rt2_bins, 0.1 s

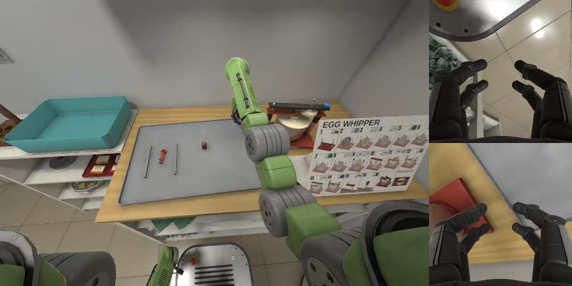R 650 -194 946, -4 -26 -96, 52 82 -25, 38, tips 18 -27 147, 18 26 147, -18 27 147, -18 -26 147. L 130 255 371, -10 24 -97, -83 51 21, 40, tips 18 28 147, 18 -28 147, -18 -28 147, -18 28 147. Base. Camera 109 -5 1442, 64 -4 -77, -7 -100 0

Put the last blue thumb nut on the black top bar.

0 130 127 128 137 122 103 178 128 128 128 128 128 128 128 128 128 128 128 128 128 128 128 128 128 128 175 128 128 128 128 128 128 128 128 128 128 128 128 128 128 128
